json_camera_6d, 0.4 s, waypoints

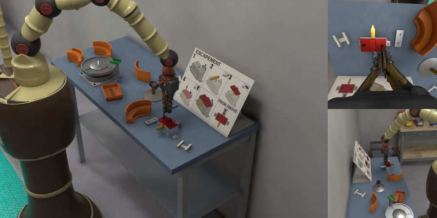R 22 0 2210, 0 81 58, -65 -44 62, 4. Base. Camera 1380, -1 -82 -58
{"arm": {"position": [0.022, 0.000, 2.210], "rotation": [-0.759, 0.374, -0.532, -0.651, -0.443, 0.617], "gripper": 0.004}, "base": [0.000, 0.000, 0.000]}

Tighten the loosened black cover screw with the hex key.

{"arm": {"position": [0.030, 0.012, 2.192], "rotation": [-0.998, -0.032, 0.051, 0.061, -0.582, 0.811], "gripper": 0.000}, "base": [0.000, 0.000, 0.000]}
